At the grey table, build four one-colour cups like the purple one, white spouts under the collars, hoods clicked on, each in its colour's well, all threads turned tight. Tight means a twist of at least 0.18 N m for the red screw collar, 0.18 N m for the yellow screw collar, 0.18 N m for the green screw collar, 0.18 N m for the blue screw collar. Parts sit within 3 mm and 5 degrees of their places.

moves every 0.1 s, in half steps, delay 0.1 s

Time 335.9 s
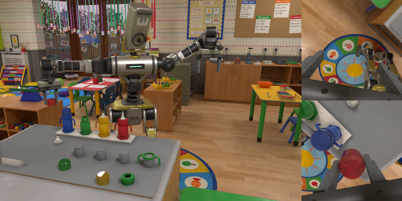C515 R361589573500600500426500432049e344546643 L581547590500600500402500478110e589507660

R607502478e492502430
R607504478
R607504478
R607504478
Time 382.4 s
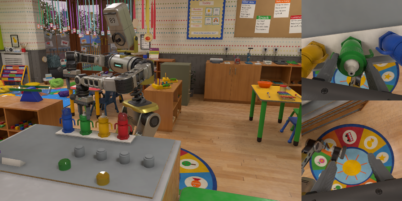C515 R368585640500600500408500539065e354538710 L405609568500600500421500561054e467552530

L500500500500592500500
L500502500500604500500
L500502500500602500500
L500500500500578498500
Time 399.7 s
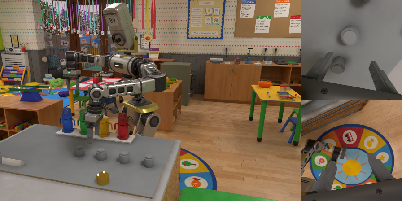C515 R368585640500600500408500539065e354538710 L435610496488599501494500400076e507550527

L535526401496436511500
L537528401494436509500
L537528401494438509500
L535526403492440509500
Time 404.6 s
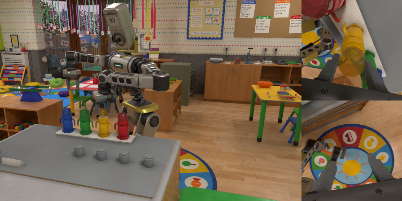C515 R368585640500600500408500539065e354538710 L432600561484596522418500443051e510549528

L500522500
L502524500
L502522500
L500520500
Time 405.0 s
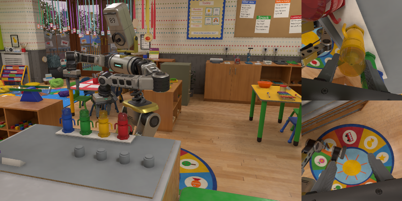C515 R368585640500600500408500539065e354538710 L433603561484596522418500443051e510550528

L500524498
L500524498
hold
L500524500500500500500
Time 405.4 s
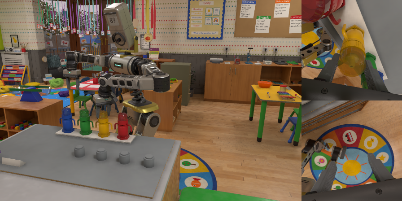C515 R369585640500600500408500539065e354538710 L433604561484596523418500443051e510550528

hold
L500522500
L500512500
L500502500500500500514
L500500500
hold
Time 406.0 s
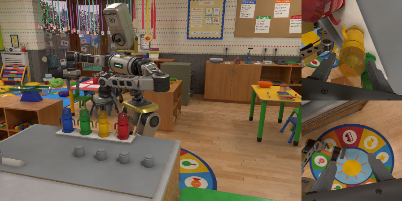C515 R368585640500600500408500539065e354538710 L433604561484596523418500443065e510550528

hold
L500494500
L502470498
L507444495496500499500
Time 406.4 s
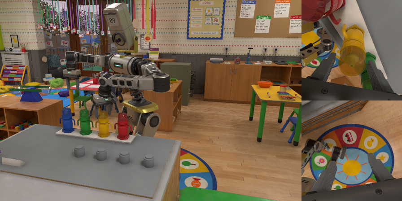C515 R368584640500600500408500539065e354538710 L433603561484596523418500443065e511550528

L529432487489500494500
L551430474484500487500
L562432468480500484500
L565436466478500484500
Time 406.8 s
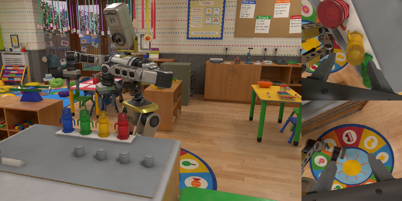C515 R368584640500600500408500539065e354538710 L441588557490599514418500443065e514546529

L558444469480500486500
L546456478484500487500
L526476488
hold
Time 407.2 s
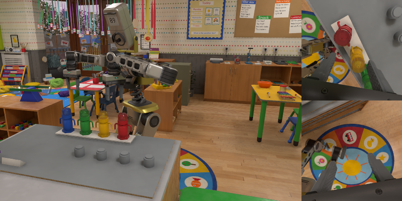C515 R368584640500600500408500539065e354538710 L452576552499600500418500443065e518542530

L500500498
hold
hold
hold
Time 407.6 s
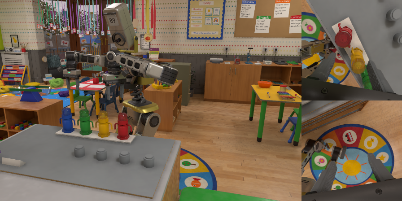C515 R368584640500600500408500539065e354538710 L452576551500600500418500443065e519542530

hold
hold
hold
hold
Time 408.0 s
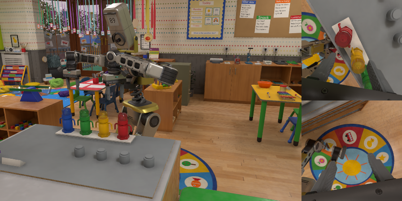C515 R368584640500600500408500539065e354538710 L452576551500600501418500443065e519542530

hold
hold
hold
hold
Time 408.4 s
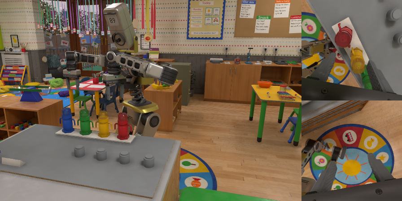C515 R368584640500600500408500539065e354538710 L452576551500600501418500443065e519542530

done
